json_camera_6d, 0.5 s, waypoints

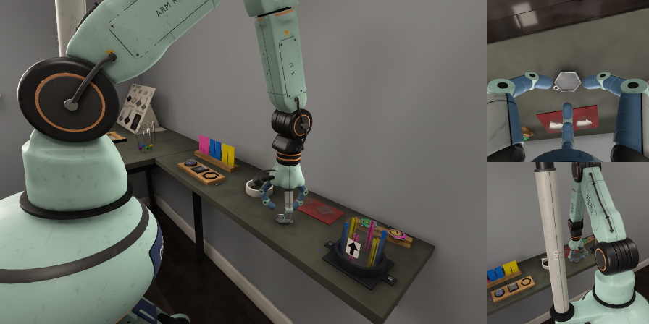R 111 138 697, -2 93 37, 1 -37 93, 51, tips 0 -34 134, 29 16 134, -29 16 134. Base. Camera 410, 1 -93 -36
{"arm": {"position": [0.111, 0.138, 0.697], "rotation": [-1.000, -0.019, 0.004, 0.010, -0.366, 0.931], "gripper": 0.051, "thumb": [0.000, -0.034, 0.134], "index": [0.029, 0.016, 0.134], "middle": [-0.029, 0.016, 0.134]}, "base": [0.000, 0.000, 0.000]}

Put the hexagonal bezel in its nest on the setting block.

{"arm": {"position": [0.111, 0.144, 0.699], "rotation": [-1.000, -0.015, 0.004, 0.009, -0.366, 0.931], "gripper": 0.048, "thumb": [0.000, -0.032, 0.133], "index": [0.027, 0.015, 0.133], "middle": [-0.027, 0.015, 0.133]}, "base": [0.001, 0.000, 0.000]}
